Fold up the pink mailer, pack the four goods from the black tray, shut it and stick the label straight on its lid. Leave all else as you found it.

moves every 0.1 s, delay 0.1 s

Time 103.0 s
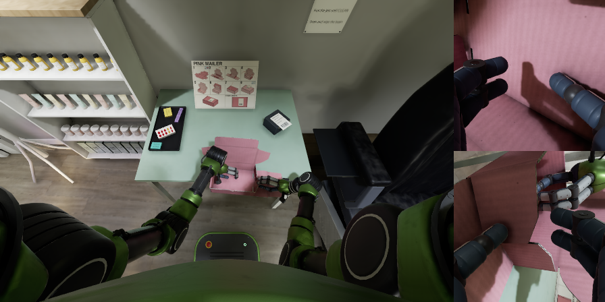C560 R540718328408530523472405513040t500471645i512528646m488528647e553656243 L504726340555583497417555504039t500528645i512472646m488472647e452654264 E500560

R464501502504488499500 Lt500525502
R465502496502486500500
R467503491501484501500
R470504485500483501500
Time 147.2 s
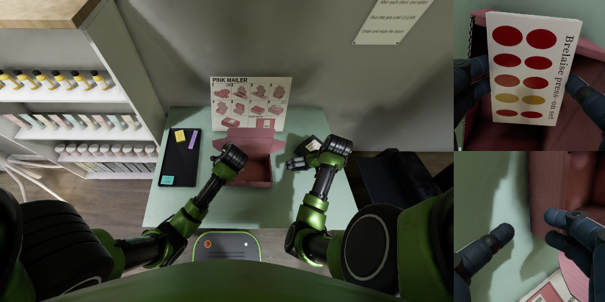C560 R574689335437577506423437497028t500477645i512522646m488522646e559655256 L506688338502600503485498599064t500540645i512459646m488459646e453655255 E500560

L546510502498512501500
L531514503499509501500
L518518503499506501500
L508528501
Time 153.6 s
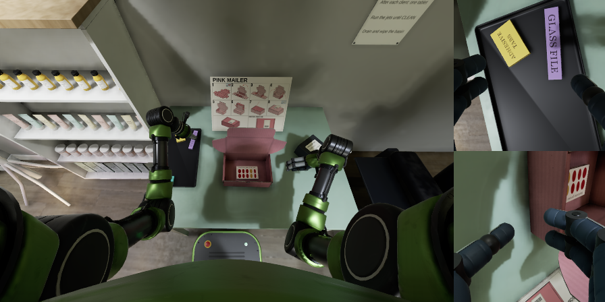C560 R574689335437577506423437497028t500477645i512522646m488522646e559655255 L444682379486590542593527474079t500549646i512452647m488453647e441650277 E500560

L466517542475457481500
L470516538477462483500
L477512529483472486500
L486507516490483492500
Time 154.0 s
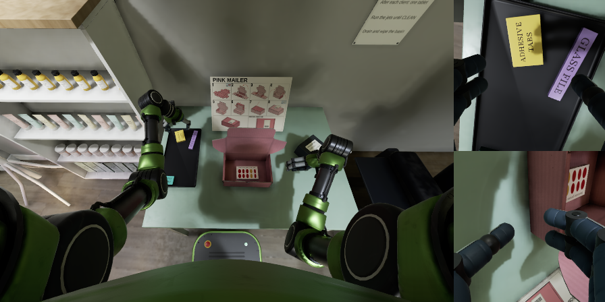C560 R574689335437577506423437497028t500477645i512522646m488522646e559655255 L433688392493599509599505516079t500549646i512452647m488453647e434638299 E500560

L493502506496492496500
L498500501
hold
hold
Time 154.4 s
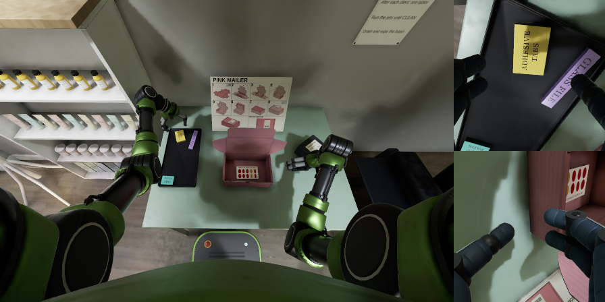C560 R574689335437577506423437497028t500477645i512522646m488522646e559655255 L430690396500600500595500531079t500549646i512452647m488453647e431632306 E500560

hold
L500513498t500495500i500505500m500504500
L501527497
L501538496t500495500i500505500m500504500
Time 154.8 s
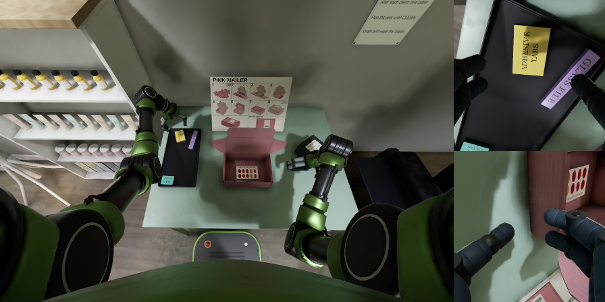C560 R574689335437577506423437497028t500477645i512522646m488522646e559655255 L430690396500600500595500531078t500548646i512453647m488453647e431631306 E500560

L501541497t500496500i500505500m500505500
L501536498i500502500m500502500
L500530498t500491499i500506499m500506499
L500525498t500497500i500502500m500502500
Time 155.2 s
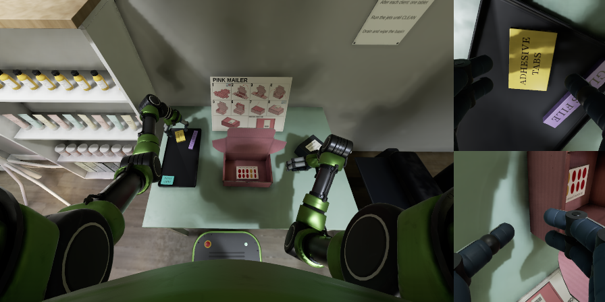C560 R574689335437577506423437497028t500477645i512522646m488522646e559655255 L430704396500600500595500531066t500542646i512459647m488458647e430630308 E500560

L500521498t500501500i500501500m500501500
L500514498t500503500i500499500
Li500499500
hold
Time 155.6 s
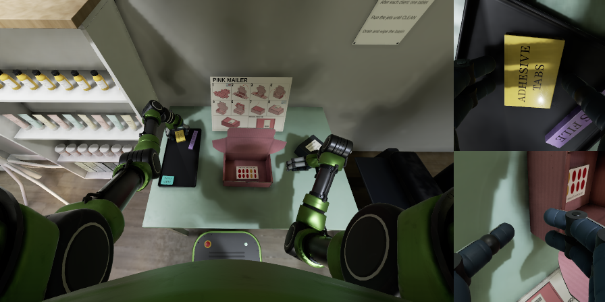C560 R574689335437577506423437497028t500477645i512522646m488522646e559655255 L430710395500600500595500531063t500540645i512461646m488460647e430629309 E500560

hold
hold
Lt500496500i500504500m500504500
Lt500488500i500512500m500512500
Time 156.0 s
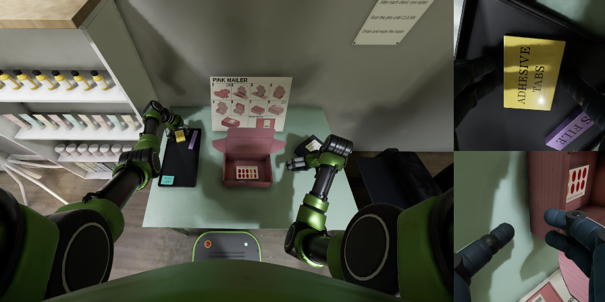C560 R574689335437577506423437497028t500477645i512522646m488522646e559655255 L430710396500600500595500531062t500540645i512461646m488460646e430628309 E500560

Lt500488500
Lt500499500i500501500m500501500
Lt500494498i500504499m500504499
Lt500487497i500509498m500508498
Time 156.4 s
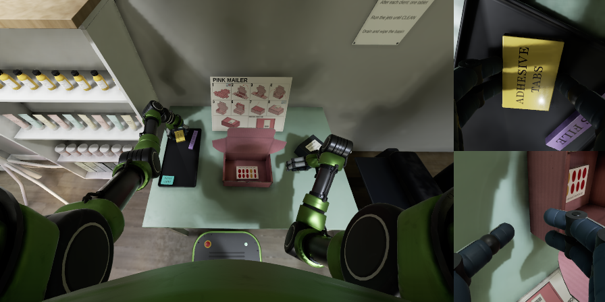C560 R574689335437577506423437497028t500477645i512522646m488522646e559655255 L430710396500600500595500531048t500533645i512468646m488467646e430628309 E500560

Lt500482495i500513497m500512497
Lt500485496i500514497m500512498
Lt500484496i500516497m500514498
Lt500485496
hold
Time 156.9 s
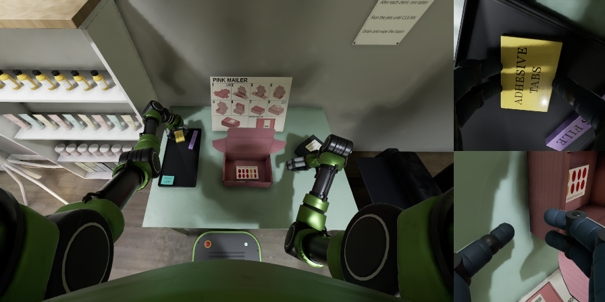C560 R574689335437577506423437497028t500477645i512522646m488522646e559655255 L430711396500600500595500531044t500529644i512468646m488468646e430628309 E500560

Li500515497
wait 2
L501499498
L501492498
L501483498
L500474499
